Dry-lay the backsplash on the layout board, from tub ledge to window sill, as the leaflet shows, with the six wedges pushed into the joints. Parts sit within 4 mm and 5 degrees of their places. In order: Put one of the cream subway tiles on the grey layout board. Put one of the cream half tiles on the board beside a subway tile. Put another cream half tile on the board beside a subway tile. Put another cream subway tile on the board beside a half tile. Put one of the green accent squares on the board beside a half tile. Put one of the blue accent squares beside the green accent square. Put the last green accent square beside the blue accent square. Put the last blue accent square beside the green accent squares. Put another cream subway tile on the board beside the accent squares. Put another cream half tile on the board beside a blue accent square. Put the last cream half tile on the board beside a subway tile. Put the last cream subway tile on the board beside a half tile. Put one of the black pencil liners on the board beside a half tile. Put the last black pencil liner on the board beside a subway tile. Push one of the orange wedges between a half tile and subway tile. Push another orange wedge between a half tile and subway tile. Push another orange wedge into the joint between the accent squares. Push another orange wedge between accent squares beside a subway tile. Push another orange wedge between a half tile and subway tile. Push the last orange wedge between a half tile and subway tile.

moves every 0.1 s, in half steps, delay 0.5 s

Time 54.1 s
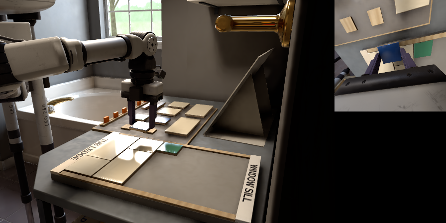C518 R484574428496600502592504460055e423522365

R522524455
R511524478
R503516495
R503506500500500500500
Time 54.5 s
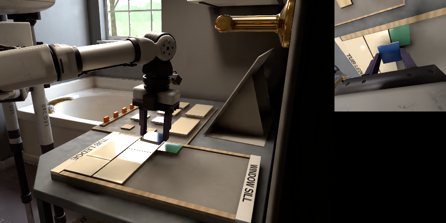C518 R494574408494600503591507460055e419525362

hold
hold
R499500502
hold
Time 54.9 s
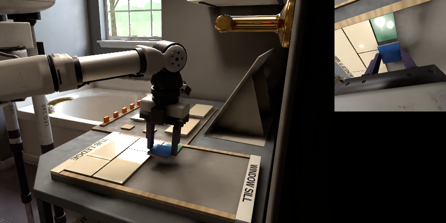C518 R498579399493600503591507460055e419528361

hold
hold
R500502500
R500506500
R499508502
